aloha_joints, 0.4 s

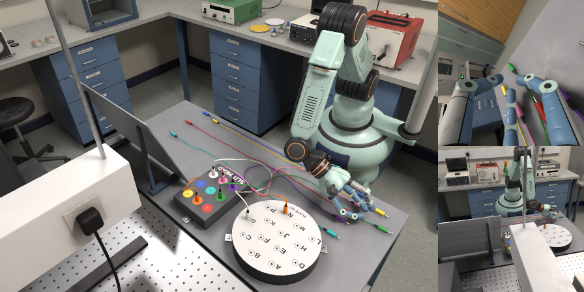R joints -5 27 121 75 63 26, 358 253 41, -11 86 -50, 5 -50 -87, 23, tips 0 -23 147, 15 8 146, -15 9 147. Torso joints 232. Base. Camera 1043 399 766, -53 -57 -63, -70 71 -4
[-0.089, 0.474, 2.108, 1.313, 1.091, 0.454, 0.16, 0.000, -0.023, 0.147, 0.015, 0.008, 0.146, -0.015, 0.009, 0.147, 0.232, 0.000, 0.000, 0.000]

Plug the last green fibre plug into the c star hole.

[-0.164, 0.488, 2.102, 1.383, 1.048, 0.456, 0.16, 0.000, -0.023, 0.146, 0.016, 0.008, 0.146, -0.015, 0.008, 0.147, 0.232, 0.000, 0.000, 0.000]
